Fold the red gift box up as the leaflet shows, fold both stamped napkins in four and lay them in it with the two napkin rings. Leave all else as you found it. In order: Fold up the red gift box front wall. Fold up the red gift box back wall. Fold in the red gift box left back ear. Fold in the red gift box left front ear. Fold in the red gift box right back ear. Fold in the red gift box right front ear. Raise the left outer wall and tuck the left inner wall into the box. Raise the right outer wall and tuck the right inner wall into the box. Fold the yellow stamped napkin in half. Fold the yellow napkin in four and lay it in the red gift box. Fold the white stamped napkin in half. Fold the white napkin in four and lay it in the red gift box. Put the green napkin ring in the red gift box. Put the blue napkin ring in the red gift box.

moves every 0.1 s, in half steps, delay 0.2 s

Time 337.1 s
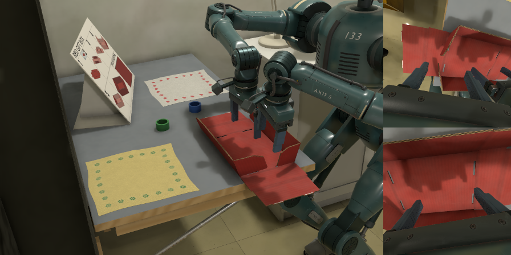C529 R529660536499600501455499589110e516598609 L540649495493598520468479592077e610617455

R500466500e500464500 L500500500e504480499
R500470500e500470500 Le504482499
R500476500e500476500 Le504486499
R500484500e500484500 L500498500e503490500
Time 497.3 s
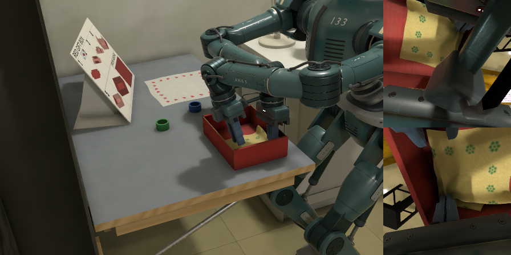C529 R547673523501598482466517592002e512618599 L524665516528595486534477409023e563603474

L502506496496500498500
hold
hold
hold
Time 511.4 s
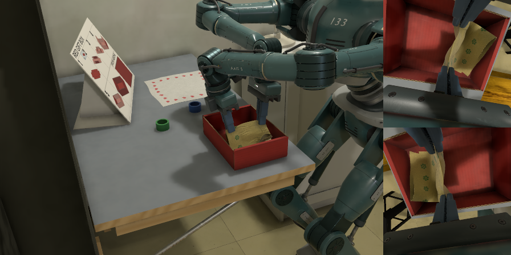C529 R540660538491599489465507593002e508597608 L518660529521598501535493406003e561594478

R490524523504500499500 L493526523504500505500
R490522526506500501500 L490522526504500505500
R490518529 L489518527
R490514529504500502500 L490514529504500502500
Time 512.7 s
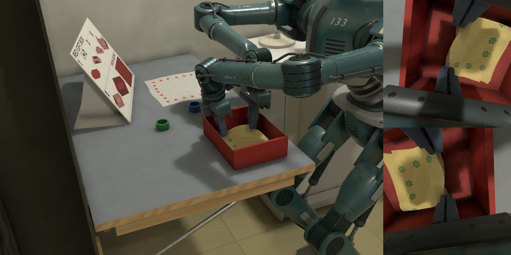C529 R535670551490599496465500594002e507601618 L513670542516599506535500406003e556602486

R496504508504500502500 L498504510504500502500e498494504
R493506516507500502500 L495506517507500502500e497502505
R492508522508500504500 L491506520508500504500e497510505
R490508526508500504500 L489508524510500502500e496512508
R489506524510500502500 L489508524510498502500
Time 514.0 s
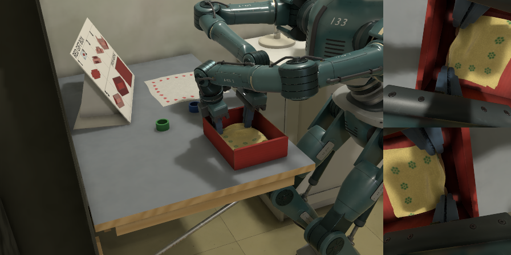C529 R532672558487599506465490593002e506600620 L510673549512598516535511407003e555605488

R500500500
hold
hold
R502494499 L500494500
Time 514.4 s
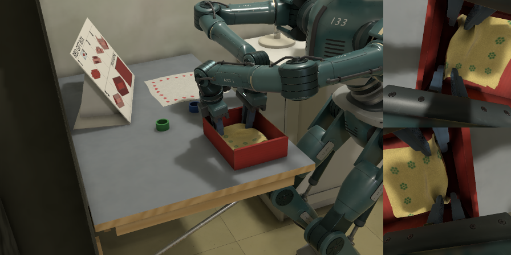C529 R532672558487599506465490593017e506600620 L510673549512598516535511407017e555605488

R502486499 L500486497
R500472497 L502472496
R502462496500500500503 L502460496499500498503
R502452496 L501452494
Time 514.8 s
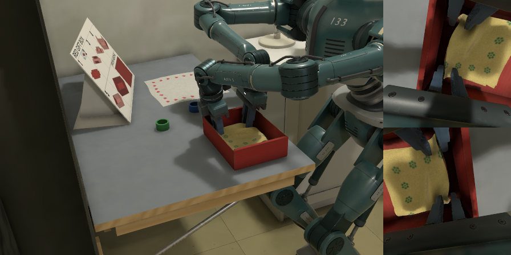C529 R532670558487599506465490593017e507598620 L510671549511598516535511407017e556603488

R503448495498500501504 L501448494499500498506
R503444495497500503500 L499444493499500498500
R505440496497500503512 L499440493497500497512e501462504
R506438495496500501500 L498438491495500497500
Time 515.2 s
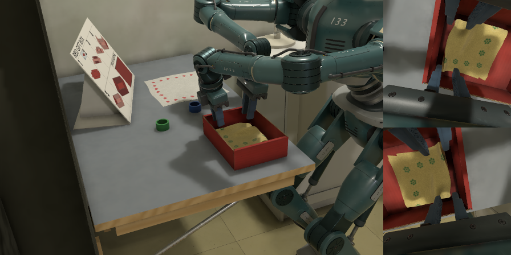C529 R533660557486599505465490593024e507593620 L510660548513598515535510407023e556598487

R506440495493500501507 L497440493493500498508
R505456496e505472509 L498456494
R503472497497500500500 L497472497
R502488499 L499488498
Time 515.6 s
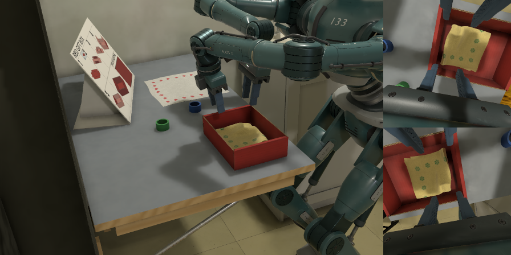C529 R534648556485599501465494594040e508588622 L510648546514598512535506407040e556592488

R500496500
L500500500
hold
B501500499
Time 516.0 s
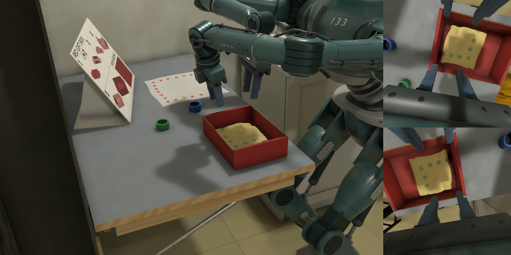C529 R534644556485599500465495594040e508585622 L510645546514598511535506407040e557590488

B502501493
B505502481
B508502466
B511503453
B514504442
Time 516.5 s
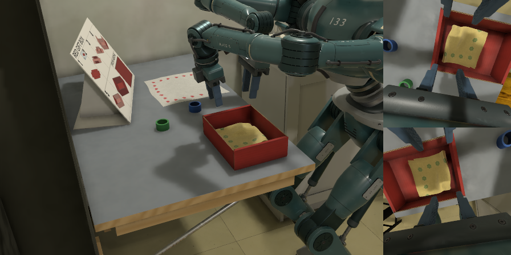C529 R533644558485599501469495595040e510585627 L508645549514598511532506405040e550590490

B516505434
B518505429
B518505427
B518504427
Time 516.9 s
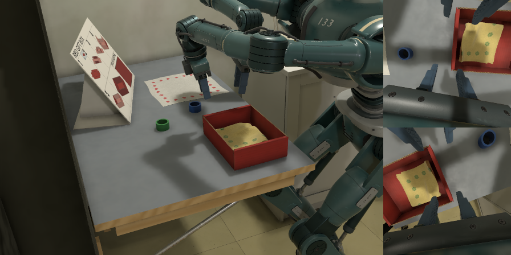C529 R525644570486599503486495599040e516585642 L499645565516598508514506401040e530590501

B517504430
B515504436
B513504444
B511503455
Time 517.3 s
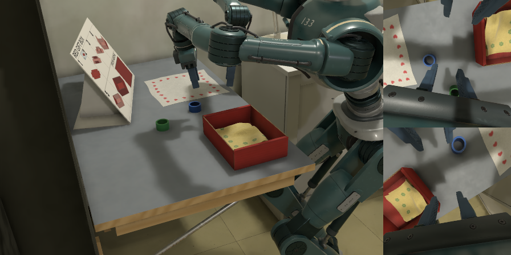C529 R520644585487599506508495600040e526585658 L493645587518598504492506400040e510590517

B508502469
B504501483
hold
hold
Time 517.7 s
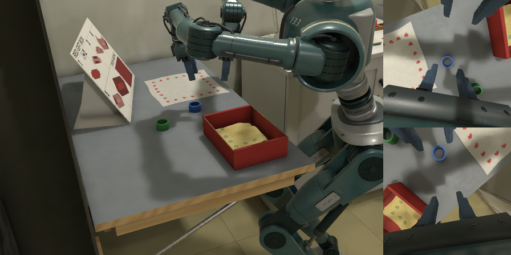C529 R518644595488599508520495598040e532585665 L492645599518598502480506402040e501590526

hold
hold
R499500511 L500500500500496500500
R496502524500502500500 L501500502500488500500
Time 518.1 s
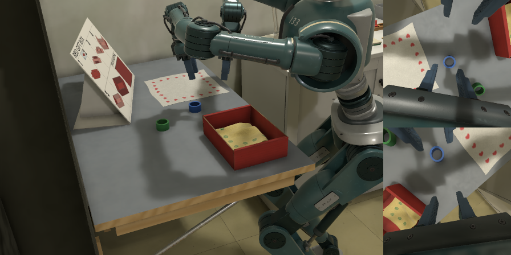C529 R518644595488599508520495598040e532585664 L492645599518598502480506402040e501590526

R496504542500506500500 L503502503499478498500
R494504556499506498500 L501502504499470498500
R491504569499506498500 L501502504499466498500
R488504574500508500500 L501502504499464498500
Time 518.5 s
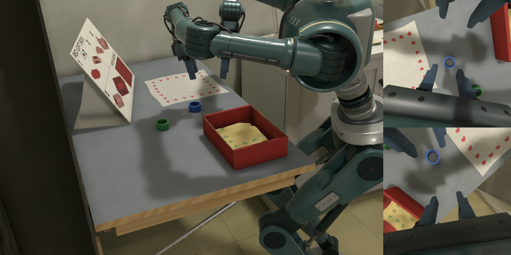C529 R518645601488599508523495597040e537586672 L492645600518598504492505401040e501590525

R489504576500508500500 L501502507499464498500
R489504576499508498500 L500504510498464501500e502490499
R489504576499508498500 L500504510498464501500e501490502
R485504574500508500500 L500502513499464498500e503492503
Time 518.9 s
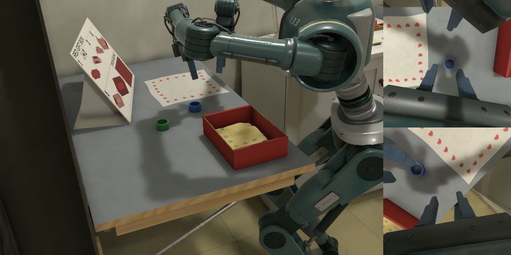C529 R515646617489599508528496596040e548590685 L492645601517598508519505402040e501589524

R481506572500510500500 L500504516499464498500
R475508571497514500500 L500506516499464498500
R470508568497520500500 L501506517499464498500
R464508563499526498500 L501506517499464498500
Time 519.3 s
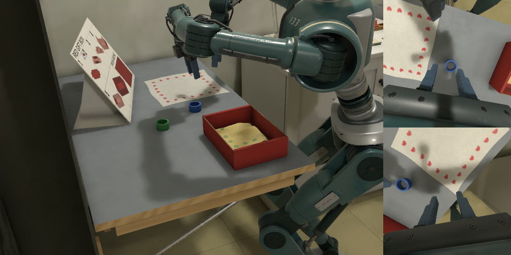C529 R512647633490599507535496594040e559593693 L492646604515598511544504411040e501588525

R458510560497530497500e509502505 L499506518500464500500
R454512558496532498500e504500502 L499506518500464500500
R452512555497532500500 L501506517499464498500
R452512555497532500500 L500508516497464500500e504492515
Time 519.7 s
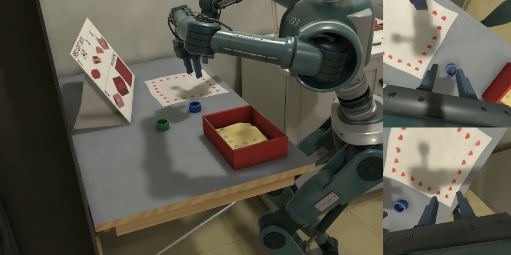C529 R504649647493600506553498585040e562594695 L492648608512598515567503426040e502588527

R450512556496530498500 L498508517497464500500e505490516
R450514556496530498500 L501510517499464498500e504494515
R452516552497530500500 L501512517499464498500e504496512
R452516549497530500500 L501512514500464500500
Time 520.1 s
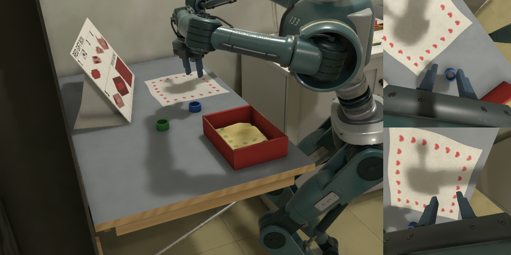C529 R493652659496600504571500570040e559596693 L492649611508598516585502447040e503586530

R454518545497528500500 L501514514500464500500
R454520542497526500500 L500514516499464498500
R458524537499522498500 L500516516499464498500
R461526531499520498500 L501518514499464498500
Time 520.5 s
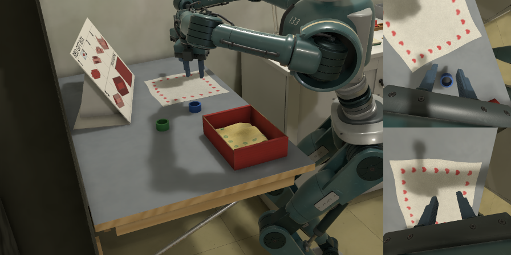C529 R483655670498600502585500553040e554598690 L492652615504598517596501472040e504586533

R463526525497518500500 L499518514499464498500e508496519
R466524522498516501500 L500518516499464498500
R474518516500512500500 L501522517499464498500
R483512511500508500500 L501528520498464501500
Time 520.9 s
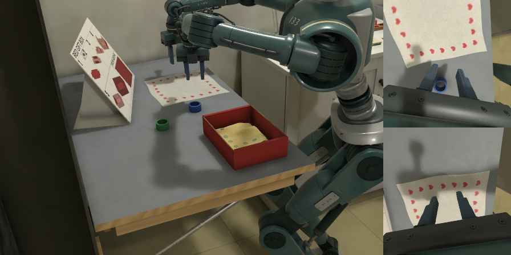C529 R474661676500600500592500539040e548601686 L492656618500599517600500499040e505586537

R492506506 L501530520498466501500
L502526519499468498500
L500520513499476498500
L500512510500486500500
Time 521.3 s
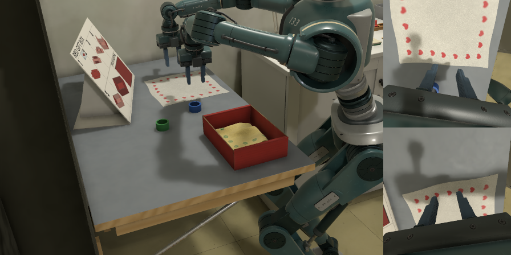C529 R471663678500600500594500535040e546602684 L492662622496599515597500525040e507588543

R500500500 L501504504500492500500
L500502500500498500500
hold
L500500500
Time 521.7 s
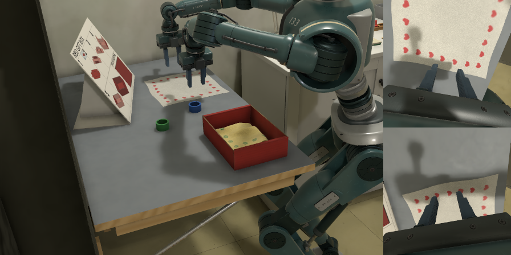C529 R471663678500600500594500535040e546602684 L493664624495599514594500535040e507589545

hold
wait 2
L503498500
hold
L500500500
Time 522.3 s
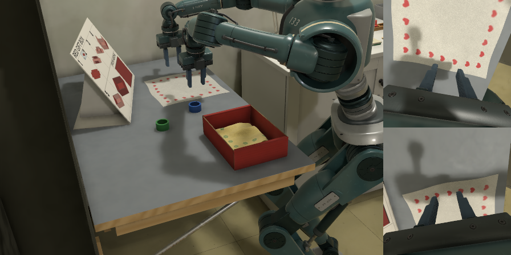C529 R471663678500600500594500535040e546602684 L493664624495599515594500535040e507589545

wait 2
R500504500 L499504498
R500512500 L497512500
R501522502 L496522498e501504504
R501530502 L494530499
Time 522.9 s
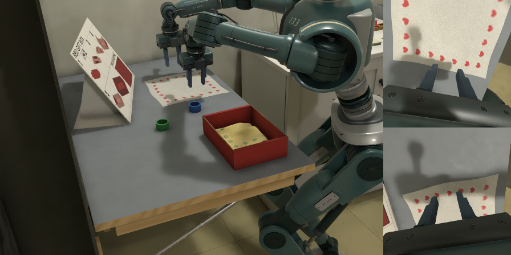C529 R471664678500600500594500535040e545602684 L493665624495599515594500535040e507590545

R501532502 L494530499
R501532502 L494530499
R501526502 L494524499
R500520500 L497522500
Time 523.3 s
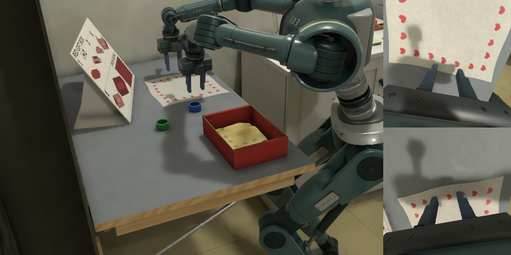C529 R472670678500600500594500535040e545605684 L491671623495599514594500535040e507593546

R500516500 L499516498
R500514500 L500512500
R500510500 L500510500
hold
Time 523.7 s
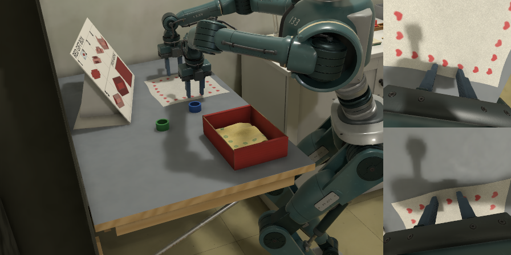C529 R472674678500600500594500535040e545606684 L491675623495599515594500535040e507595546

L500502500
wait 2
R500502500
R500504500 L500504500
hold
